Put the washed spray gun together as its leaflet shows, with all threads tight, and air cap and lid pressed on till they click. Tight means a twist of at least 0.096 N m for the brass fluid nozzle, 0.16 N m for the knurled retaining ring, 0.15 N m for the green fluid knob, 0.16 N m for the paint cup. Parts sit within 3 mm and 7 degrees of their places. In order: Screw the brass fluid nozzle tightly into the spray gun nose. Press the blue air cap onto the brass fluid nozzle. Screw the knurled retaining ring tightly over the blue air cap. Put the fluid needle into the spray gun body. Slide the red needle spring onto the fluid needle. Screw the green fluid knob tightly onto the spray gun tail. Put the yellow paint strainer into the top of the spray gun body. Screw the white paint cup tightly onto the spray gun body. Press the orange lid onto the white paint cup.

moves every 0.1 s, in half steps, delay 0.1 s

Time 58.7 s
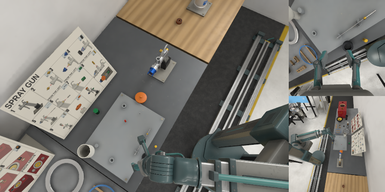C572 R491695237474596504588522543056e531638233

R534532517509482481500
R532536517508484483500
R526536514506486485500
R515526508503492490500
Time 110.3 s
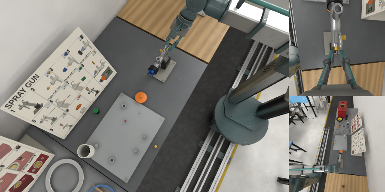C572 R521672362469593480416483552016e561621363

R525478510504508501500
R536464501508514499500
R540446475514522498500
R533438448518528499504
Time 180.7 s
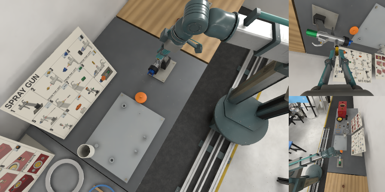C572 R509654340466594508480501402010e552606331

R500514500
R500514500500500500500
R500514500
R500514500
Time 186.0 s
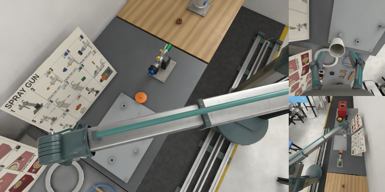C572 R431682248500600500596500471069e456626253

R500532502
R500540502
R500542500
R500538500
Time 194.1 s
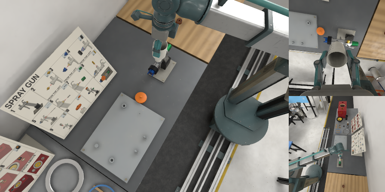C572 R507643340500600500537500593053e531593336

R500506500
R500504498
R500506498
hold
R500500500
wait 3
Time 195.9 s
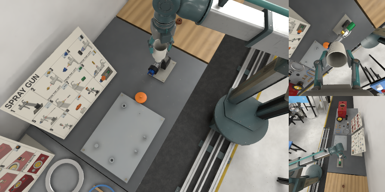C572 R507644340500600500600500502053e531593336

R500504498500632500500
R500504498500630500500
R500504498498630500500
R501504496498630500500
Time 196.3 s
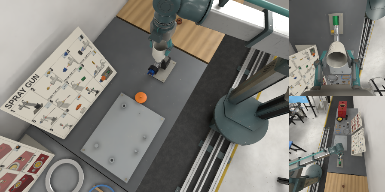C572 R507644340500600500572500431053e531593336

R501504496498632500500
R499504496498632500500
R498504498498632500500
R498504498498630500500
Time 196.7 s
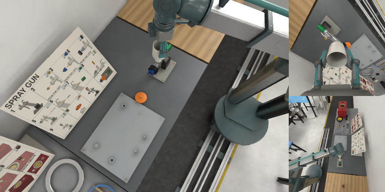C572 R507644340500600500492500400053e531593336

R498504498498630500500
R498504498498630500500
R498504498498632500500
R498504498498632500500
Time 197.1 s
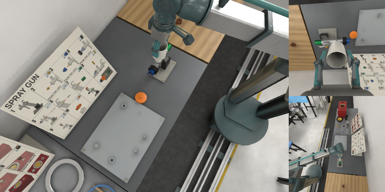C572 R507644340500600500431500427053e531593335

R498504498498630500500
R498504498498630500500
R498504500498630500500
R498504500500632500500
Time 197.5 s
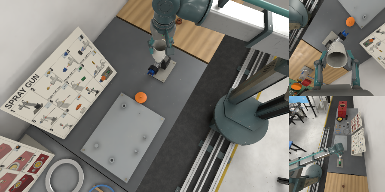C572 R507644340500600500400500497053e531593336

R498504500500632500500
R498504500500632500500
R500504500500630500500
R500504500500630500500
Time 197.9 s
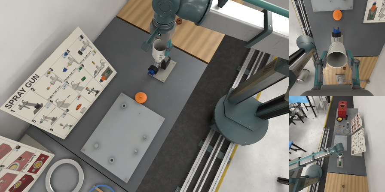C572 R507644340500600500427500568053e531593336

R500504500500630500500
R500504500500624500500
R500504500500588500500
R500504500500546500500
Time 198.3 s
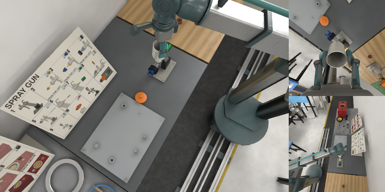C572 R507644340500600500489500599053e531593336

R500504500500516500500
hold
hold
R500500500
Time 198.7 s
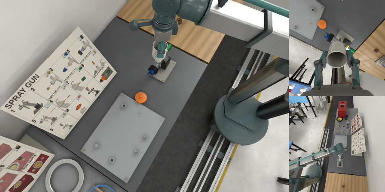C572 R507644340500600500496500600053e531593336

hold
hold
hold
R500500500500500500515
R500500500500500500512
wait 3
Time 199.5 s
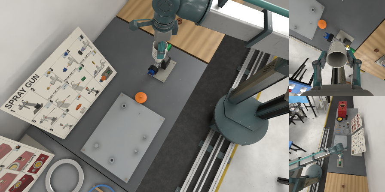C572 R507644340500600500496500600065e531593336

hold
R500500500500496500500
R500502500500464500500
R500504500500420500500
R500504500500386500500
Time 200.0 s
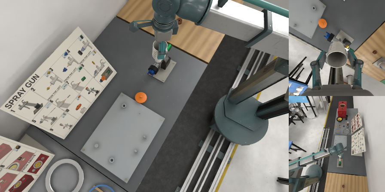C572 R507644340500600500477500597065e531593336

R500502500500372500500
R500500498500368500500
R500498498500366500500
R500498500500366500500
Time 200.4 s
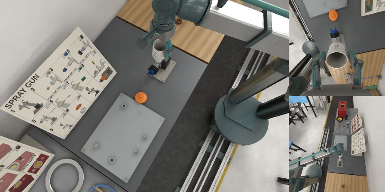C572 R507645340500600500415500553065e531594336

R500498500500366500500
R500500500500366500500
R500500500500366500500
R500500500500368500500
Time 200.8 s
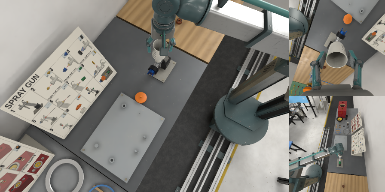C572 R507644340500600500403500476065e531593336

R500500500500368500500
R500500500500366500500
R500500500500366500500
R500500500500366500500
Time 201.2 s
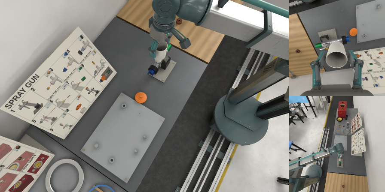C572 R507644340500600500458500409065e531593336

R500500500500366500500
R500500500500366500500
R500500500500366500500
R500500500500368500500
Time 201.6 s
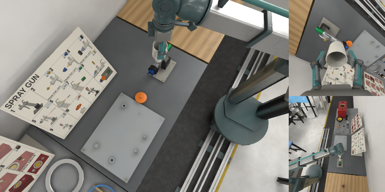C572 R507644340500600500537500407065e531593336

R500500500500368500500
R500500500500366500500
R500500500500368500500
R500500500500402500500
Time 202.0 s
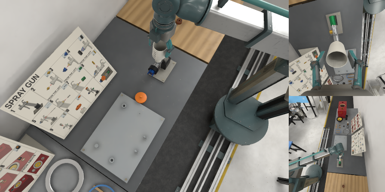C572 R507644340500600500588500452065e531593336

R500500500500446500500
hold
R500500500500496500460
R500500500500500500460
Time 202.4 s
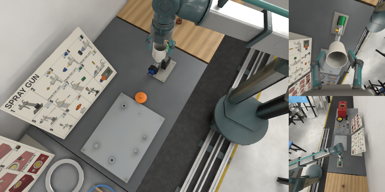C572 R507644340500600500597500474065e531593336

R500500500500500500460
R500500500500500500460
R500500500500500500460
R500500500500500500490
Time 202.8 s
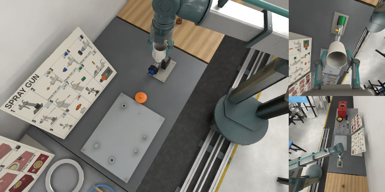C572 R507644340500600500597500474053e531593336

R500500500500504500490
R500500500500536500490
R500500500500580500500
R500500500500614500500
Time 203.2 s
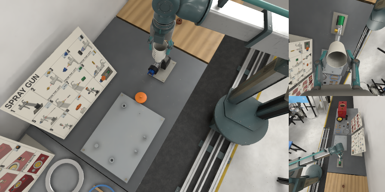C572 R507644340500600500590500457052e531593336

R500500500500630500500
R500500500500632500500
R500500500500634500500
R500500500500634500500
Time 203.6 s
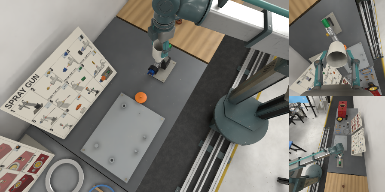C572 R507644340500600500534500406052e531593336

R500500498500634500500
R500500498500634500500
R500500498500634500500
R500500498500634500500
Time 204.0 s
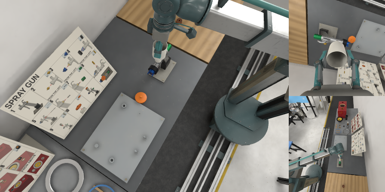C572 R507644340500600500455500411052e531593336

R500500498500634500500
R500500498500634500500
R500500498498632500500
R500500498498632500500
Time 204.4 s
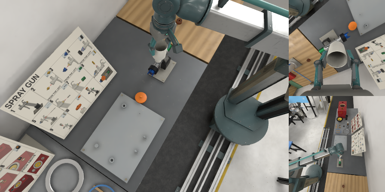C572 R507645340500600500405500470052e531593336

R500500498498634500500
R500500498500634500500
R500500498500634500500
R498500498498634500500
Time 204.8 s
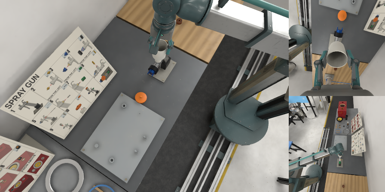C572 R507645340500600500412500547052e531594336

R498500498498634500500
R498500498498634500500
R498500498498630500500
R498500498498598500500
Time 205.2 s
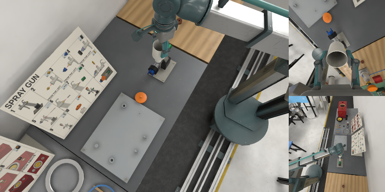C572 R507645340500600500481500598052e531594336

R498500498498554500500
hold
hold
hold
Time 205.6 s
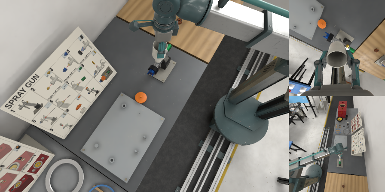C572 R507645340500600500496500600052e531594336

R498500498498500500514
R498500498498500500513
hold
hold
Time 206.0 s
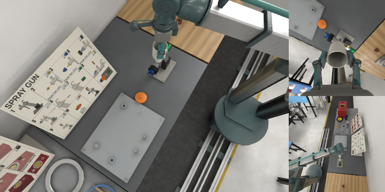C572 R507645340500600500497500600066e531594336

R500500502500496500500
R500500502500462500500
R500500500500420500500
R500500500500386500500
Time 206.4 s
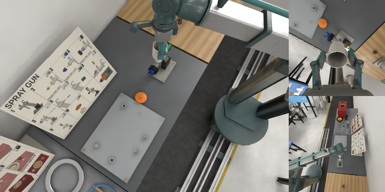C572 R507645340500600500477500597066e531594336

R500500500500372502500
R500500500500368502500
R500500500500366500500
R500500500500366500500
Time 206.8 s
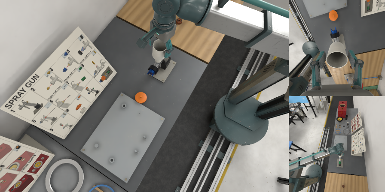C572 R507645340500600500416500554065e531594336

R500500500500366500500
R500500500500366500500
R500500500500366500500
R500500500500366500500
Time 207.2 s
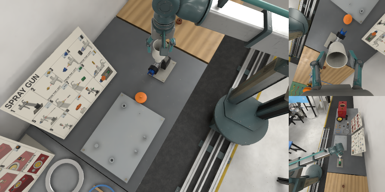C572 R507645340500600500403500476065e531594336

R500500500500366500500
R500500500500368500500
R500500500500368502500
R500500500500366502500
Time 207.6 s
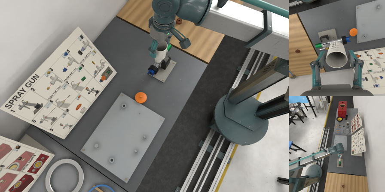C572 R507645340500600500449500414065e531594336

R500500500500366500500
R500500500500366500500
R500500500500366500500
R500500500500366500500
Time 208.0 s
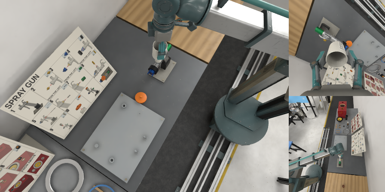C572 R507645340500600499527499404065e531594336

R500500500500366500500
R500500500500368500500
R500500500500370502500
R500500500500402502500
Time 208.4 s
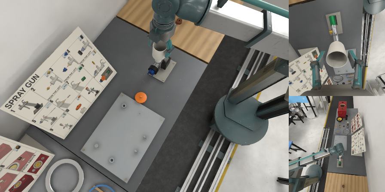C572 R507645340500600499588499452065e531594336

hold
hold
R500500500500496500460
R500500500500500500460
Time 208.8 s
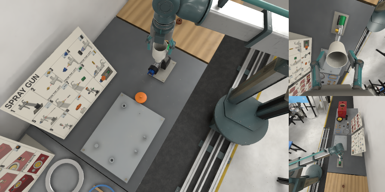C572 R507645340500600499597500474065e531594336

R500500500500500500460
R500500500500500500460
R500500500500500500490
R500500500500500500490
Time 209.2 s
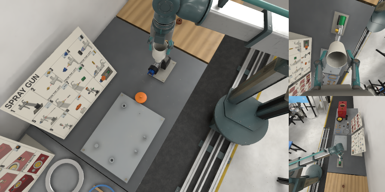C572 R507645340500600499597500474053e531594336

R500500500500504500490
R500500500500536500500
R500500500500580500500
R500500500500614500500
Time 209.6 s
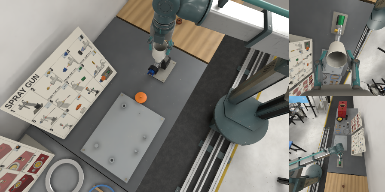C572 R507645340500600499590500456052e531594336

R500500500500628498500
R500500500500632498500
R500500500500634498500
R502500500500634500500
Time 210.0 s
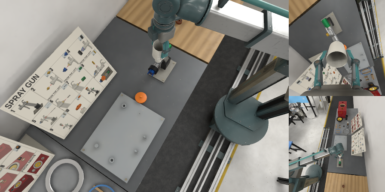C572 R507645340500600500533500406052e531594336

R502500498500634500500
R502500498498634500500
R500500498498634500500
R500500498498634500500
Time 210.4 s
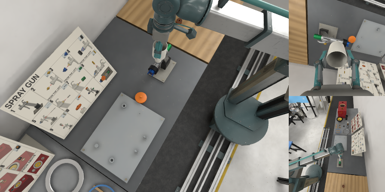C572 R507645340500600500455500411052e531594336

R500500498498634500500
R500500498498634500500
R500500498498632500500
R500500498498632500500
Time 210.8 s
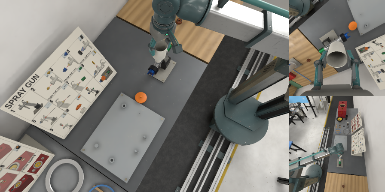C572 R507645340500600500405500470052e531594336

R500500498498634500500
R500500498500634500500
R500500498500634500500
R498500498500634500500
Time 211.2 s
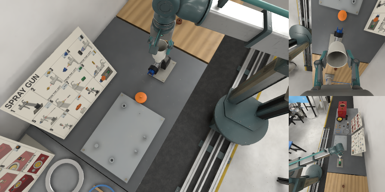C572 R507645340500600500417500556052e531594336

R498500498500634500500
R498500498500634500500
R498500498500630500500
R498500498500598500500
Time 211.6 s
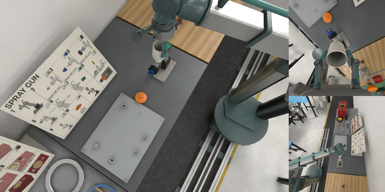C572 R507645340500600500481500598052e531594336

R498500498500554500500
hold
hold
hold
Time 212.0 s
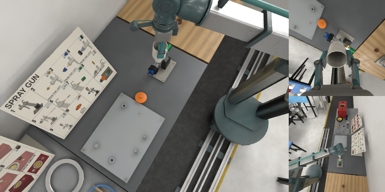C572 R507645340500600500496500600052e531594336

R498500498500500500515
R498500498500500500513
hold
hold
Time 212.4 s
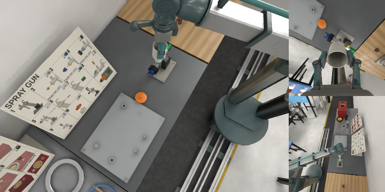C572 R507645340500600500497500600066e531594335

R500500502500496500500
R500500502500462500500
R500500500500420500500
R500500500500386500500
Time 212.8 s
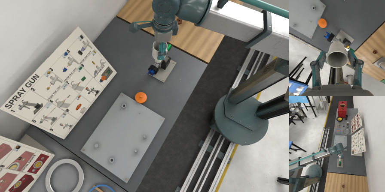C572 R507645340500600500469500595066e531594336

R500500500500372502500
R500500500500368500500
R500500500500366500500
R500500500500366500500
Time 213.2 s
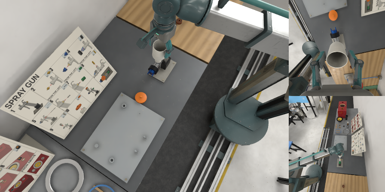C572 R507645340500600500416500554066e531594335

R500500500500366500500
R500500500500366500500
R500500500500366500500
R500500500500366500500
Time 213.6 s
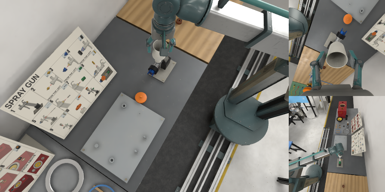C572 R507645340500600500403500476066e531594336

R500500500500366500500
R500500500500368500500
R500500500500368500500
R500500500500366500500
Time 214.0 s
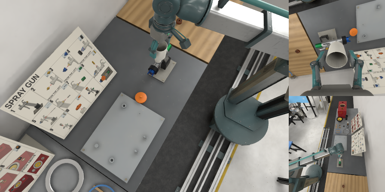C572 R507645340500600500449500414066e531594336

R500500500500366500500
R500500500500366500500
R500500500500366500500
R500500500500366500500
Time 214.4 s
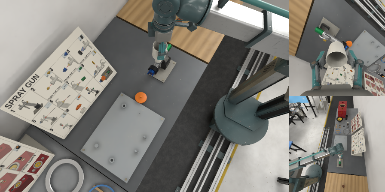C572 R507645340500600500527500404066e531594336

R500500500500366500500
R500500500500368500500
R500500500500370500500
R500500500500402500500
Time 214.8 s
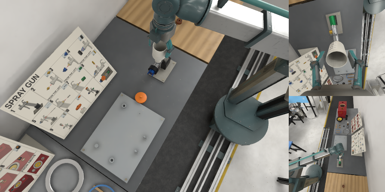C572 R507645340500600500588500452066e531594336

hold
hold
R500500500500496502460
R500500500500500502460
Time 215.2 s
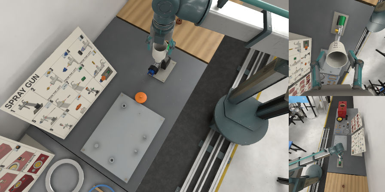C572 R507645340500600500597500474066e531594336

R500500500500500500460
hold
R500500500500500500460
R500500500500500500490
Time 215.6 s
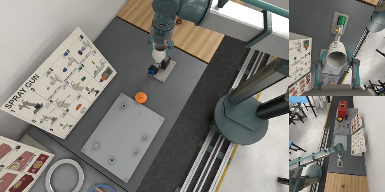C572 R507645340500600500597500474053e531594336

R500500500500502500490
R500500500500536500490
R500500500500578500500
R500500500500614500500
